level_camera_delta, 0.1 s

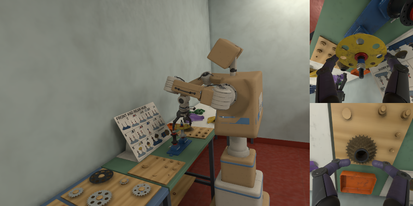R 231 544 1635, 0 100 0, -47 -1 -89, 48, tips 0 -33 130, 0 32 130. L 151 478 1360, -9 93 35, -98 -1 -22, 115, tips 0 66 147, 0 -66 147. Base. Camera 1426, -2 20 98, 99 11 0

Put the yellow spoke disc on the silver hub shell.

R500500500500500500499t500501501i500500500 L501503500500500500485t500494501i500510502
